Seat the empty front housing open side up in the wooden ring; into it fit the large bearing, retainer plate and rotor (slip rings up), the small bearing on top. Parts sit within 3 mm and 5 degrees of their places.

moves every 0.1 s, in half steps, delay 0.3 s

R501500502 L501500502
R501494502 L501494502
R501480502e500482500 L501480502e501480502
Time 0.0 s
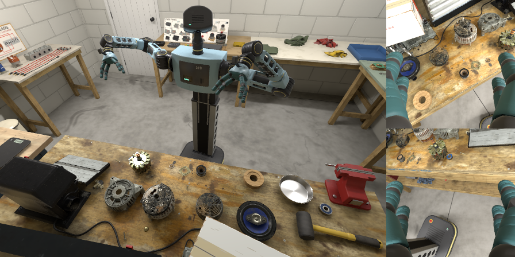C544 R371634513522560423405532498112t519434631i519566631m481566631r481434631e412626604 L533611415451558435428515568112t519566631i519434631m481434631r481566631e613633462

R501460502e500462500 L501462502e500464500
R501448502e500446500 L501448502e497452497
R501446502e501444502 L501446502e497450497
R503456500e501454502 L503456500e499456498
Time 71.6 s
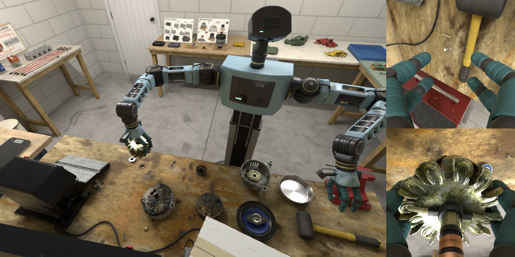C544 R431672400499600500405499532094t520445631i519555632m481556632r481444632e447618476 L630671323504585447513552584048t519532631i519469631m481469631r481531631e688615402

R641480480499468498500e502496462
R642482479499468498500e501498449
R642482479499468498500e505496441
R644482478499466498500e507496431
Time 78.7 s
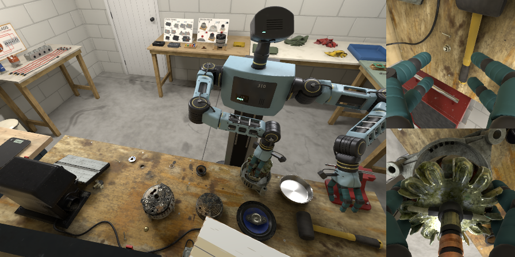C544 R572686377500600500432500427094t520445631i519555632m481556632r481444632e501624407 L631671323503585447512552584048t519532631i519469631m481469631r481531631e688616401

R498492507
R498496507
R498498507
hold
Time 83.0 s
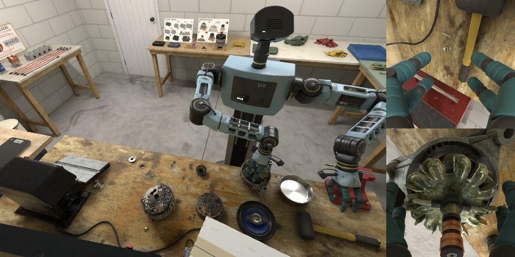C544 R572690377500600500432500427112t518430628i519570629m481570629r481430629e502626407 L631671323503585447512552584048t519532631i519469631m481469631r481531631e688616401

R500418503
R500442503
R500466503
hold
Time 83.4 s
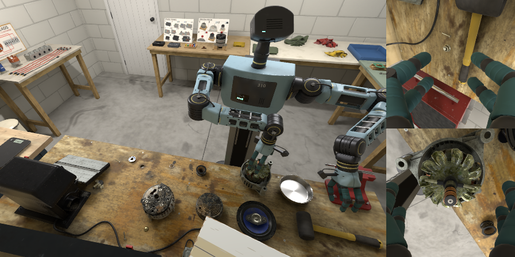C544 R572674377500600500432500427112t518430628i519570629m481570629r481430629e501619407 L631671323503585447512552584048t519532631i519469631m481469631r481531631e688616401

hold
hold
hold
hold
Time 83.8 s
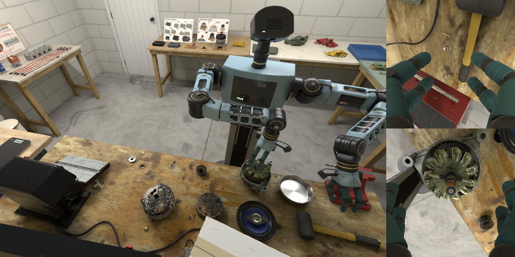C544 R572670377500600500432500427112t518430628i519570629m481570629r481430629e501617407 L631671323503585447512552584048t519532631i519469631m481469631r481531631e688616401

hold
R498500501
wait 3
R476494502492502499500t500505502i500495502m500496502r500507502
R449488499482504497500t500511502i500489502m500490502r500513502e443482517
R414482497472506495500t500510502
R385482495462508493500t500513501i500486501m500487501r500514501
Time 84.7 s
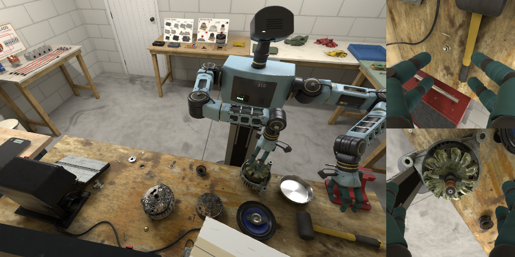C544 R571670377500600499432499427112t518430629i519569629m481569629r481431629e500617407 L631671323503585447512552584048t519532631i519469631m481469631r481531631e688616401

R367482495458510494500t500513500i500487500m500487500r500512500
R357482496455510494500t500513500i500488500m500487500r500512500
R354482501459510495500t500512500i500488500m500488500r500511500
R353484507463512497500t500513500i500488500m500487500r500512500
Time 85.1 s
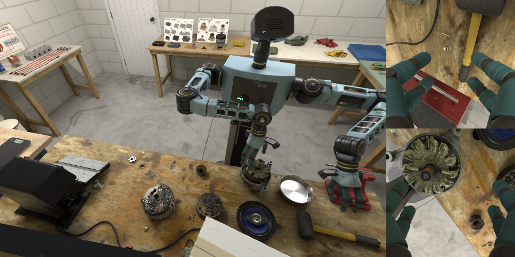C544 R556667375503598481429489431093t518446631i519555631m481556631r481446631e483614414 L631671323503585447512552584048t519532631i519469631m481469631r481531631e688616401

R354488514470512502500t500513500i500488500m500487500r500512500e398502618
R354490519478512505500t500512500i500488500m500488500r500512500e409502625
R354494529487512509500t500505500i500490500m500490500r500505500e428496625
R355496537493514511500t500504500i500495500m500495500r500505500
